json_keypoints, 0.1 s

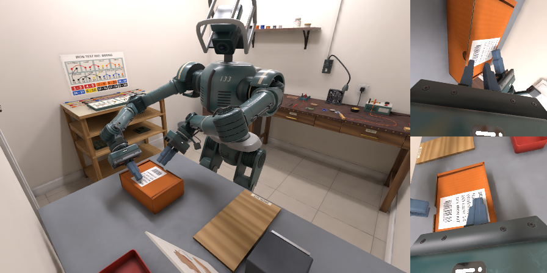R 516 -25 86, -3 78 -63, 100 4 0, 0. L 408 -23 105, 77 -12 -63, 64 3 77, 20. Base. Camera 788 576 551, -65 -62 -44, -69 73 0
{"right": {"points": [519.7, -118.7, 161.1, 505.9, -25.8, 85.7, 525.9, -24.9, 85.8]}, "left": {"points": [315.8, -8.7, 180.3, 420.6, -22.4, 120.1, 395.1, -23.7, 89.3]}, "base": [0.0, 0.0, 0.000]}

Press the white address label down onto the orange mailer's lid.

{"right": {"points": [519.6, -118.7, 156.3, 505.3, -26.8, 79.9, 525.4, -25.9, 79.8]}, "left": {"points": [328.1, 8.0, 215.1, 431.2, -6.2, 148.2, 387.0, -8.6, 107.6]}, "base": [0.1, 0.0, -0.001]}
